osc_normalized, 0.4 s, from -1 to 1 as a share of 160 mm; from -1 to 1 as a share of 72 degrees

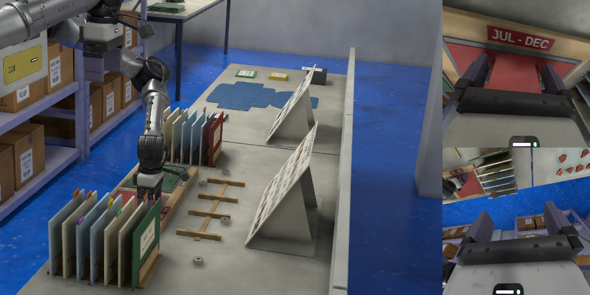R 420 -280 540, 0 0 -100, 0 -100 0, 94. L 401 138 52, 0 0 -100, 2 -100 0, 94. Base. Camera 922 -1574 862, -17 93 -33, 98 20 6

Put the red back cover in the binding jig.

[0.000, 0.000, 0.000, 0.000, 0.000, 0.000, -1.00, 0.000, 0.000, 0.000, 0.000, 0.000, 0.000, -0.62, 0.000, 0.000, 0.000]
